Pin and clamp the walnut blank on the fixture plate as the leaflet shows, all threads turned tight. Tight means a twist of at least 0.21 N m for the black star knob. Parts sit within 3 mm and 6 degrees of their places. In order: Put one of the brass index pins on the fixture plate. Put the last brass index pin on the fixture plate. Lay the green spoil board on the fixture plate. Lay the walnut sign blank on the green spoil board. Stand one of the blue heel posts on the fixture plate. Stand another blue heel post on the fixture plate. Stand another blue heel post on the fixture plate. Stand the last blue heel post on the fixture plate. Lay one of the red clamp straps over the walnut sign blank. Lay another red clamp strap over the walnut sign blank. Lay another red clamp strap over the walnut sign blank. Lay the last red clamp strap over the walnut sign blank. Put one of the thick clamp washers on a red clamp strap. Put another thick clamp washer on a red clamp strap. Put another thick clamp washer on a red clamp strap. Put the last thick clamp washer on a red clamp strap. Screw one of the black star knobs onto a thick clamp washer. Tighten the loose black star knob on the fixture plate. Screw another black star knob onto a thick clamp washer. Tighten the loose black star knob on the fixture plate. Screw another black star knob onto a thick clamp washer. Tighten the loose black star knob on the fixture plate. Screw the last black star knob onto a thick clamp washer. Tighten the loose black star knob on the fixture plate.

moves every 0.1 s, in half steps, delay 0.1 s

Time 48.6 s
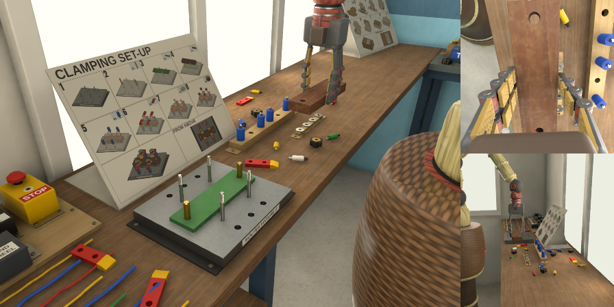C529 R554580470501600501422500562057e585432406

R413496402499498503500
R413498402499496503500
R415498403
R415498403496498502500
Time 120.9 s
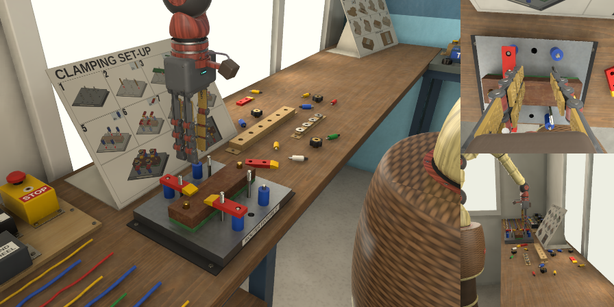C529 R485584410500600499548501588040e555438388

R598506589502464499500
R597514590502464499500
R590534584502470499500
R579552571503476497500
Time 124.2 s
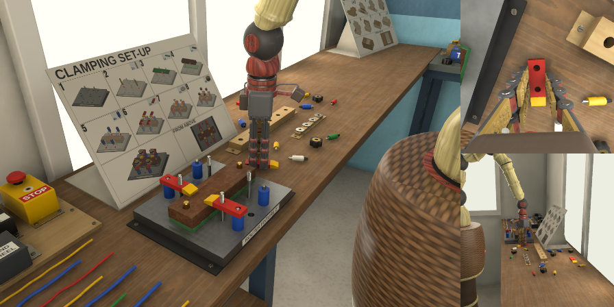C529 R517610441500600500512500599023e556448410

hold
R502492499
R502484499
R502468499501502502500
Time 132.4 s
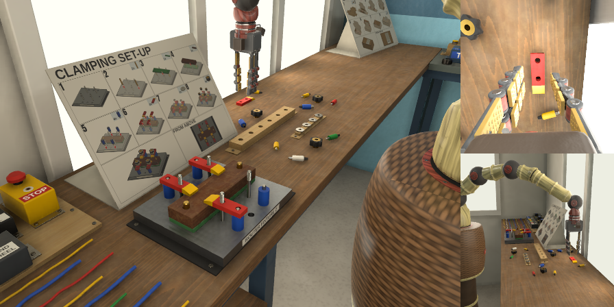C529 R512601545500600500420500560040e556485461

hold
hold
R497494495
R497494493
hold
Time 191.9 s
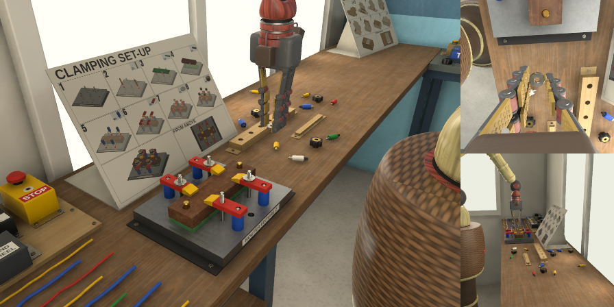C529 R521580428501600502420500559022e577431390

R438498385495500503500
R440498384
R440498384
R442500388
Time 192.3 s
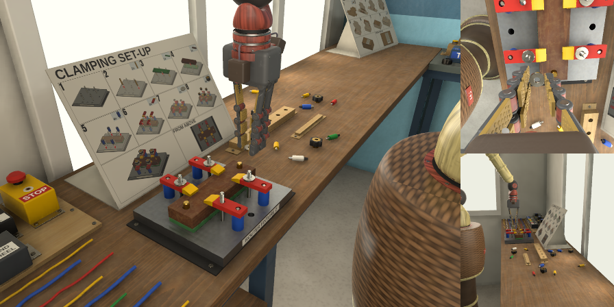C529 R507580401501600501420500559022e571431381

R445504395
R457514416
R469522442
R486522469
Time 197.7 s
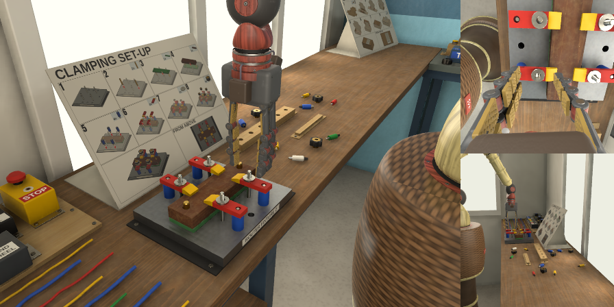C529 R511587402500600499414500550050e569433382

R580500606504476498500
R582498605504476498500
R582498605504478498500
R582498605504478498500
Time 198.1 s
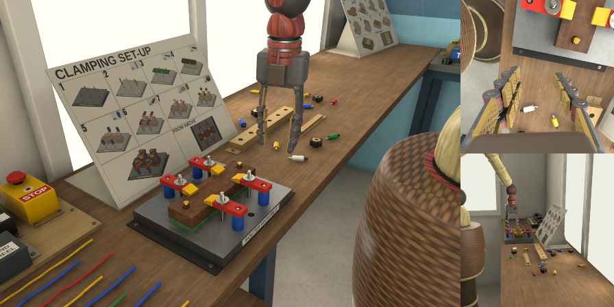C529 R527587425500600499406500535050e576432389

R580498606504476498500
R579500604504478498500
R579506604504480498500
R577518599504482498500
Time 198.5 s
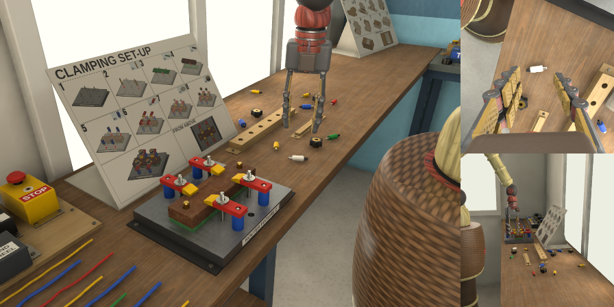C529 R543587447499600499402499520050e581432397

R570530589501486497500
R550542565501490497500
R529546539
R514534516504498498500
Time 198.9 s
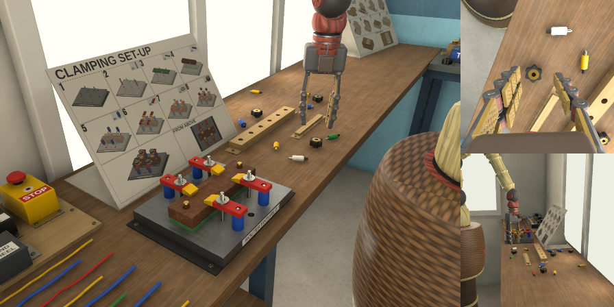C529 R555594464499600498401499511050e582437411

R505516502
hold
R501500497
hold
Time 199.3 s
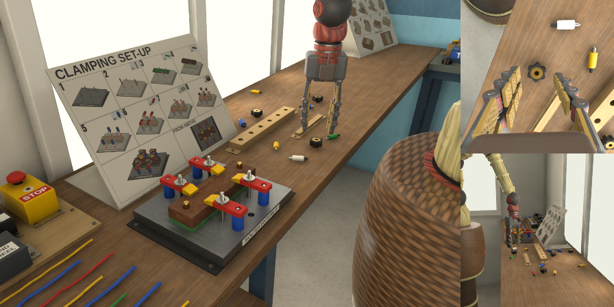C529 R556598465500600500401500510050e581440415

hold
hold
hold
R501496497
R500496496
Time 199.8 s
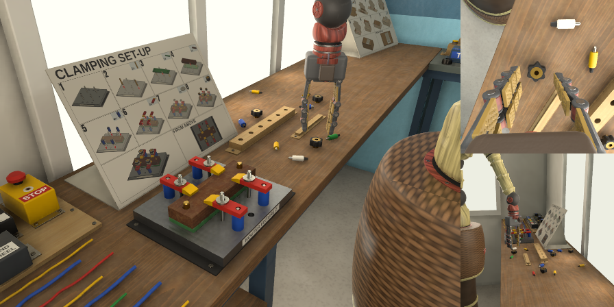C529 R556598465500600500401500510050e581440415

hold
hold
hold
R502502499
R502508499
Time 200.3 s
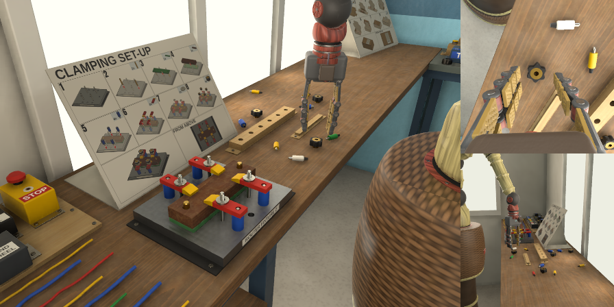C529 R556598465500600500401500510050e581440415

R502520499
R502530499
R502536499
R502532499
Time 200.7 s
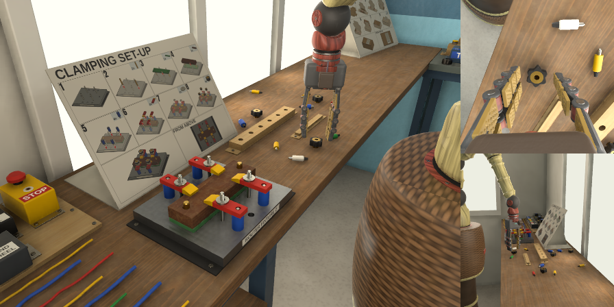C529 R556605465500600500401500510050e579444419

R503522497
R501510497
hold
hold
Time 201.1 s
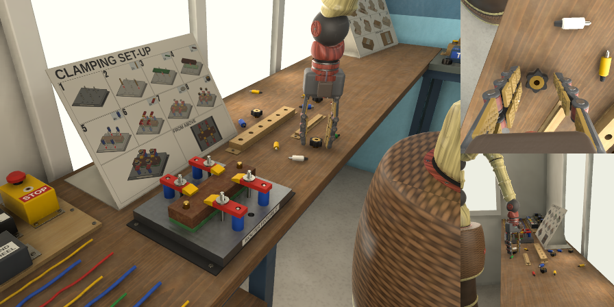C529 R556608465500600500401500510050e578446421

R502496499500500500472
hold
hold
hold
hold
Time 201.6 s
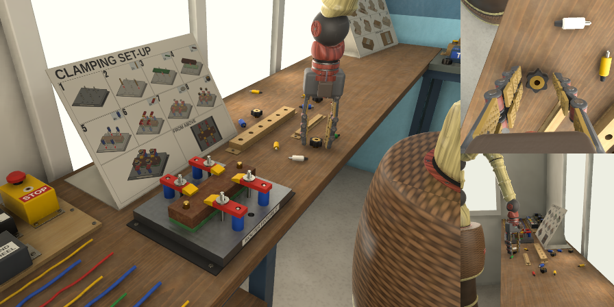C529 R556608465500600500401500510044e578446422

hold
hold
hold
hold
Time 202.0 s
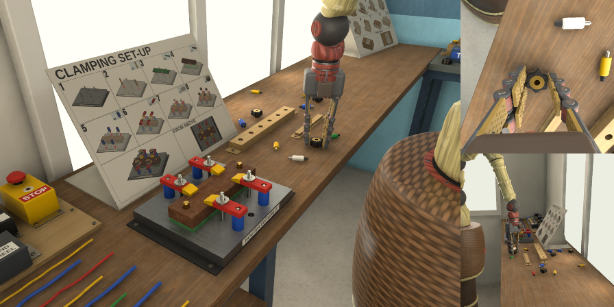C529 R556608465500600500401500510032e578446422

hold
hold
hold
R501492497
R501482497
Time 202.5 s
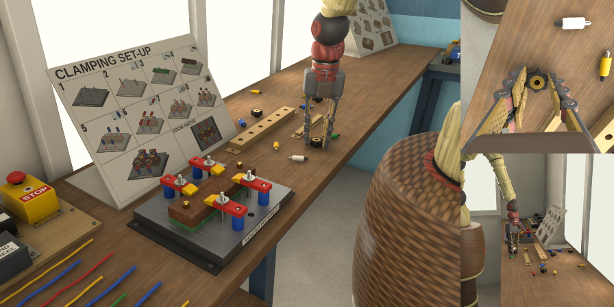C529 R556608465500600500401500510031e578445421

R498460496502498499500
R496436491502496499500
R485412476500492500500
R471400456498484501500
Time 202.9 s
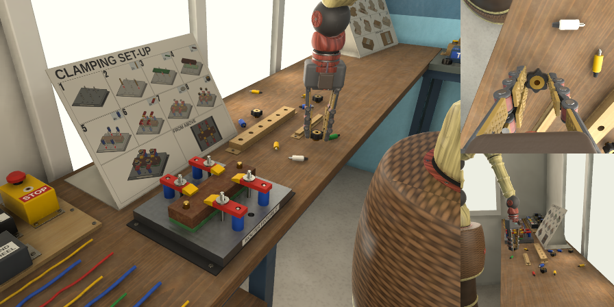C529 R555599464500600501400500508031e581438412

R452410434498472501500
R436430415498462501500
R428452401497452499500
R424468397497444499500
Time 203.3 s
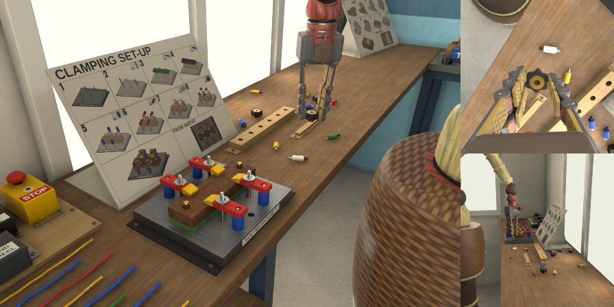C529 R547583452500600501400500491031e584431397

R423484395496438502500
R422494393496436502500
R422498393496438502500
R424498392496442502500
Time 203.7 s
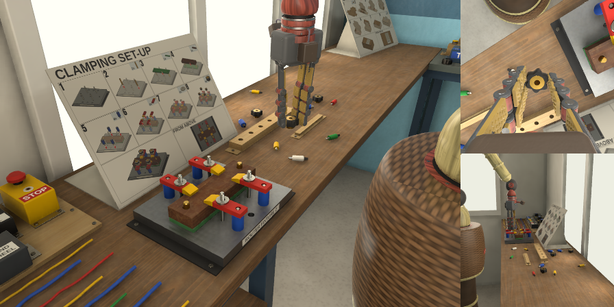C529 R531579430501600501414502450031e582429387

R425500396497446503500
R431504402497454503500
R447514423496466502500
R462522447496478502500
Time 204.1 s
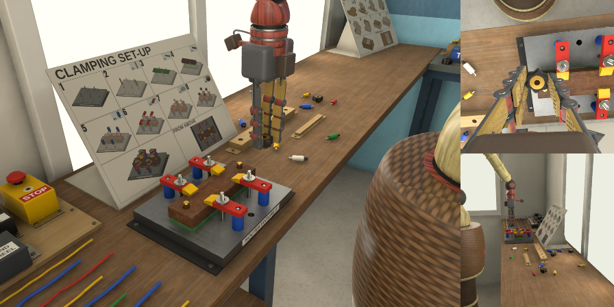C529 R515579408501600502439502421031e577429381

R480520472
R494514487496496502500
hold
hold
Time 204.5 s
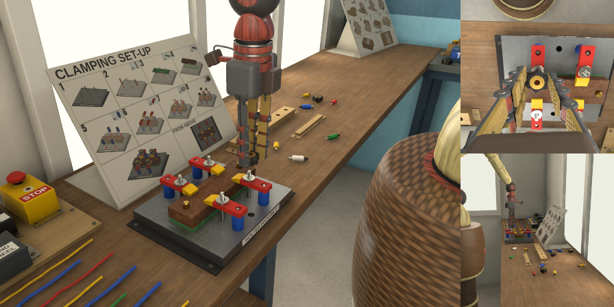C529 R510584400500600500447500415031e571431381

hold
hold
hold
R503498501
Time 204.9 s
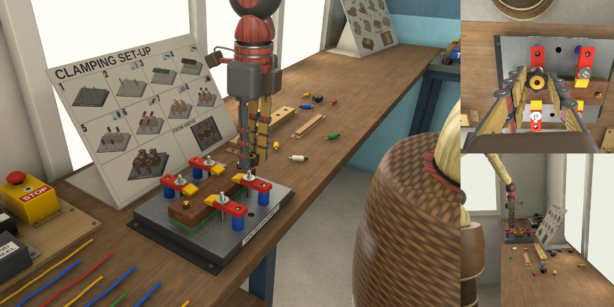C529 R510584400500600500448500415031e571431381

R503498503
hold
hold
hold
R502500499
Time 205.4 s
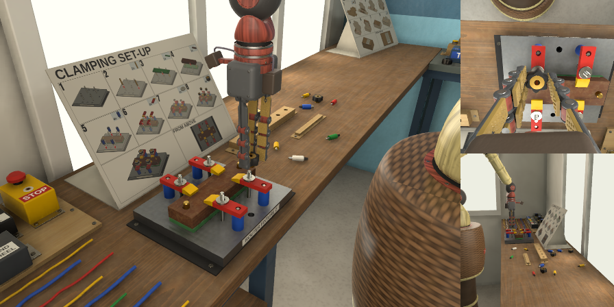C529 R510584400500600500448500415031e571431381

R499504498
R499506498499500498500
R500508500
R503508501
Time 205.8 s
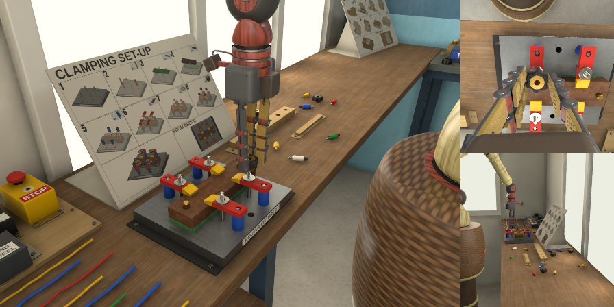C529 R509586400501600499448500415031e569432382

R504508500
R504508500
R504508498
R502508499
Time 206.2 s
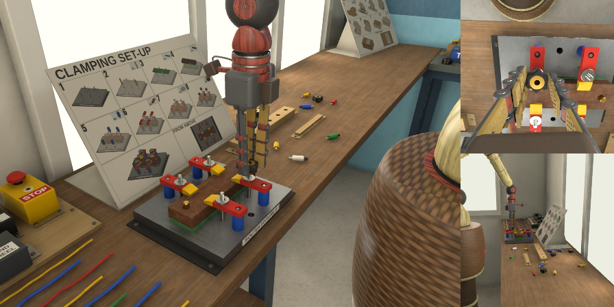C529 R509588400501600499448500415031e567433382

R503508501
hold
R502496499
hold
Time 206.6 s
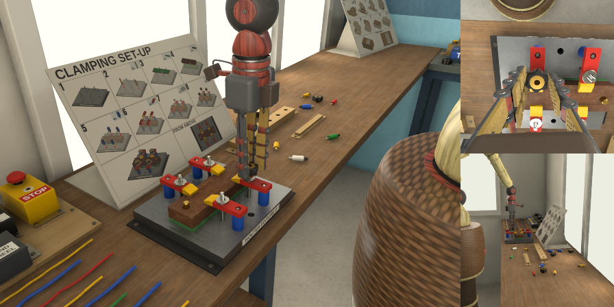C529 R509589400501600499448500415031e566434383

hold
hold
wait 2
R502496499501534502500
R502496499501570502500
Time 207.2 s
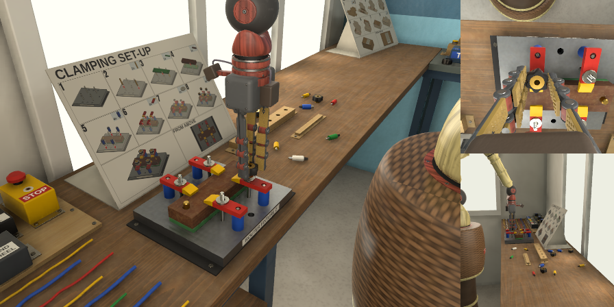C529 R509589400501600499440500420031e566434383

R502496499503596501500
R502496499500610500500
R502496499500618500500
R502496499500620500500
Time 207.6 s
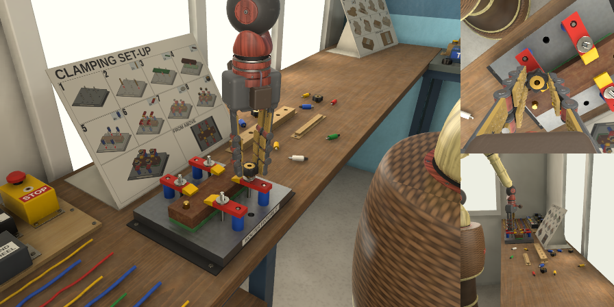C529 R509589400501600500404500473031e566434382

R502496499500618500500
R502496499500618500500
R502496499500618500500
R502496499500618500500
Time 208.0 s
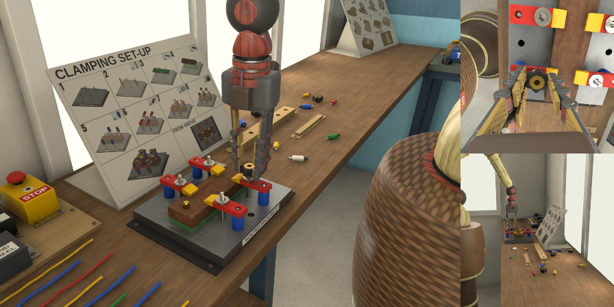C529 R509589400501600500423501564031e566434382

R502496499500620500500
R502496499500620500500
R502498499501618502500
R502498499501618502500
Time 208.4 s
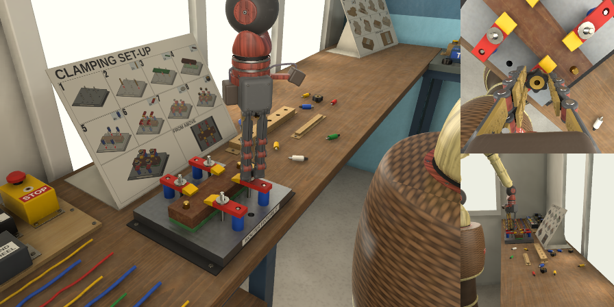C529 R509589400501600500499500600031e566434383

R501498497500620500500
R501498497500620500500
R501498497501618502500
R501498497501618502500
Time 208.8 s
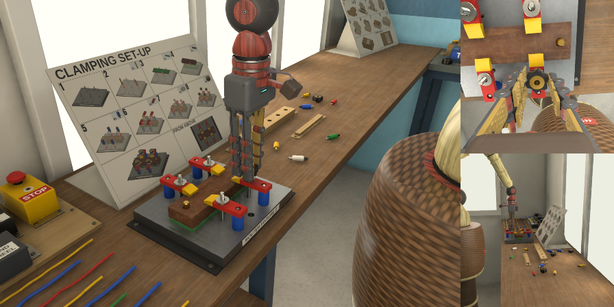C529 R509589400501600500569500573031e566434383

R501496497500618500500
R502496499500618500500
R502496499500620500500
R502496499500620500500
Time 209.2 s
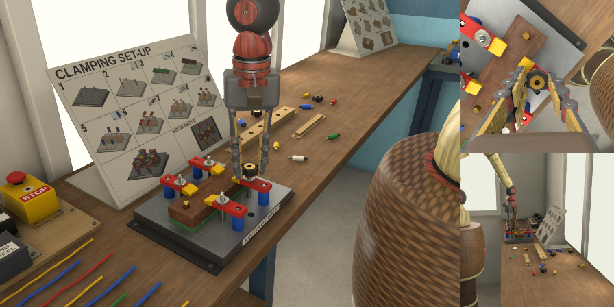C529 R510590400501600500599499484031e566434383

R502496499500618500500
R502496499500618500500
R502496499500618500500
R502498499500616500510
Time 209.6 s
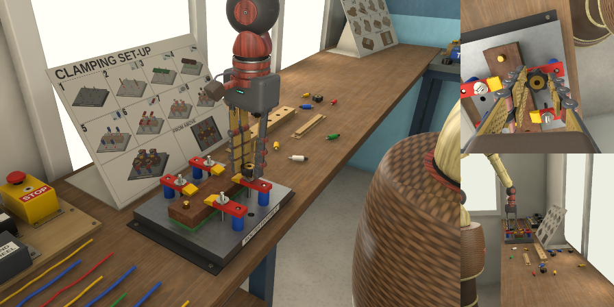C529 R509590400501600500561499421031e566434383

R502498499500604500500
R502498499500586500500
R502498499500552500500
R502496499500514500500
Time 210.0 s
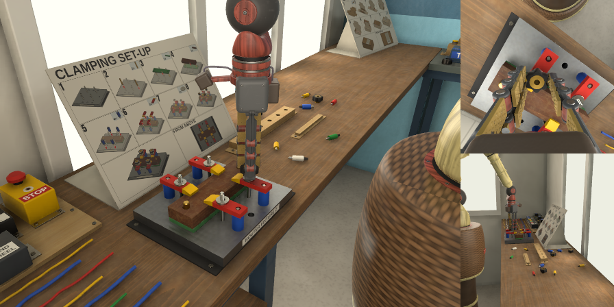C529 R509590400501600500494500400039e566434383

R503496501500470500500
R503496501500434500500
R504498500500406500500
R502496499500390500500
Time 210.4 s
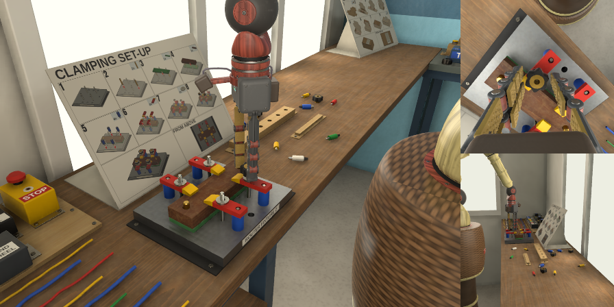C529 R509590400501600500525499403041e566434383

R502496499500382500500
R503496501500382500500
R504498500500382500500
R504498500498382501500
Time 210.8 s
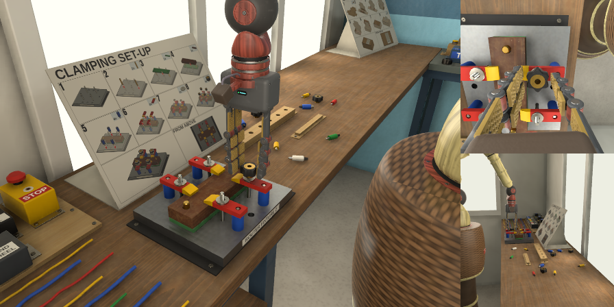C529 R509590400501600500589499455041e566434382

R504498500500382500500
R503496501500382500500
R502496499500382500500
R503496501499382498500
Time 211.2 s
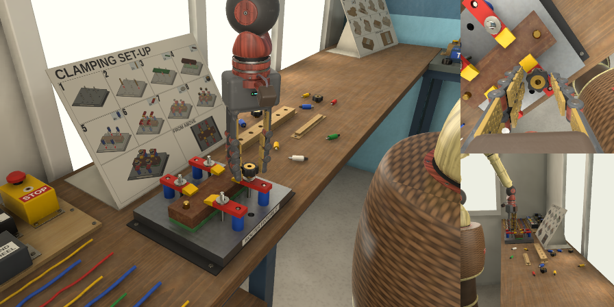C529 R509590400501600500592499539041e566434382

R503498501499382498500
R503498501500382500500
R503496501500384500500
R504496498500384500500
